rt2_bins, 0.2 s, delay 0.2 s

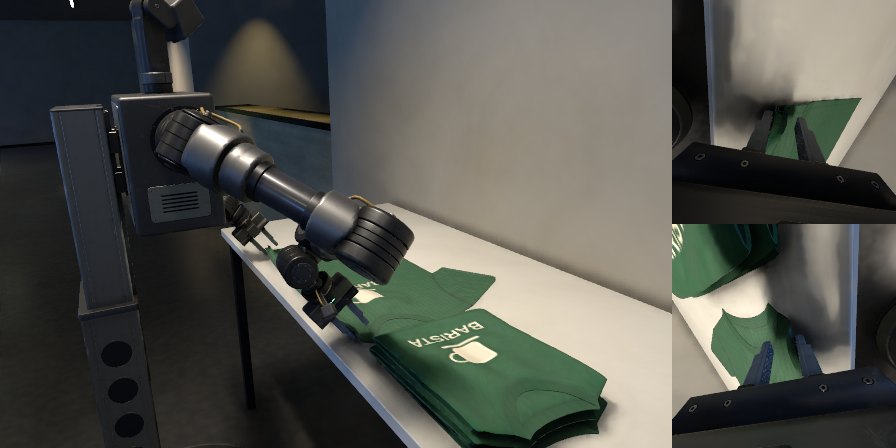R 366 -297 29, 61 0 -79, -79 0 -61, 32. L 367 329 30, 61 0 -79, 79 1 61, 32. Base. Camera -78 -1207 555, 39 88 -28, 91 -42 -4

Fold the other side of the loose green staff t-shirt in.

0 126 122 131 128 137 128 180 127 130 132 127 135 128 180 128 128 128
